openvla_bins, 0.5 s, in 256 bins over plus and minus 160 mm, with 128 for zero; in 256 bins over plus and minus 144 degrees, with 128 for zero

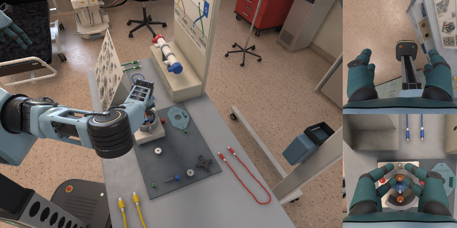R -136 -36 958, -15 26 95, 93 -28 22, 20, tips 18 -19 130, 19 18 130, -19 15 130, -19 -15 130. L -692 -312 890, 0 63 78, 99 12 -10, 112, tips 19 66 131, 19 -66 131, -19 -66 131, -19 66 131. Base. Camera 848, 0 -63 -78

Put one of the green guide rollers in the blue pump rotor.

163 185 71 121 143 147 55 128 128 128 128 128 128 128 128 128 128 128 128 128 128 128 128 128 128 255 128 128 128 128 128 128 128 128 128 128 128 128 128 128 128
